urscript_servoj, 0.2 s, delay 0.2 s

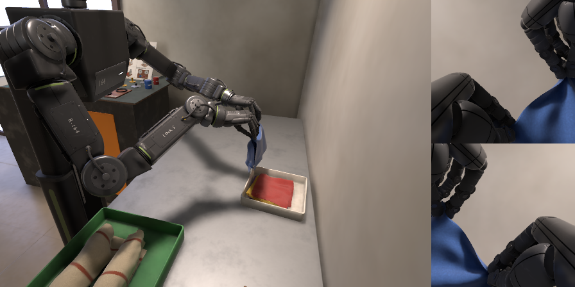R joints 23 16 -44 110 -18 -57 43, 567 -18 1051, 58 10 -81, 79 19 59, 0, tips 13 32 105, 19 40 105, 3 42 105, -10 38 102, -24 40 92. L joints 37 40 -57 112 -3 -42 56, 576 77 1052, 55 -21 -81, -73 33 -59, 0, tips 10 -34 104, 17 -44 106, 3 -47 105, -11 -38 102, -24 -40 92. Torso joints 851. Base. Camera 510 -711 1383, -7 88 -48, 99 10 3
servoj([0.4027, 0.2763, -0.7638, 1.9229, -0.3177, -0.9898, 0.7513]) # right
rq_move(255) # right
set_thumb([0.013, 0.032, 0.105]) # right
set_index([0.019, 0.040, 0.105]) # right
set_middle([0.003, 0.042, 0.105]) # right
set_ring([-0.010, 0.038, 0.102]) # right
set_little([-0.024, 0.040, 0.092]) # right
servoj([0.6466, 0.7053, -0.9999, 1.9489, -0.0442, -0.7245, 0.9831]) # left
rq_move(255) # left
set_thumb([0.010, -0.034, 0.104]) # left
set_index([0.017, -0.044, 0.106]) # left
set_middle([0.003, -0.047, 0.105]) # left
set_ring([-0.011, -0.038, 0.102]) # left
set_little([-0.024, -0.040, 0.092]) # left
set_torso([0.851])
set_base([0.000, 0.000, 0.0000])

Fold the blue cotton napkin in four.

servoj([0.4243, 0.2364, -0.7373, 1.8427, -0.4203, -0.9415, 0.7902]) # right
set_thumb([0.015, 0.057, 0.093]) # right
set_index([0.016, 0.026, 0.099]) # right
set_middle([0.004, 0.037, 0.102]) # right
set_ring([-0.010, 0.039, 0.103]) # right
servoj([0.6961, 0.6564, -1.0011, 1.8148, -0.0506, -0.5756, 0.9511]) # left
set_thumb([0.015, -0.055, 0.093]) # left
set_index([0.016, -0.028, 0.099]) # left
set_middle([0.004, -0.042, 0.103]) # left
set_base([0.000, 0.000, 0.0003])
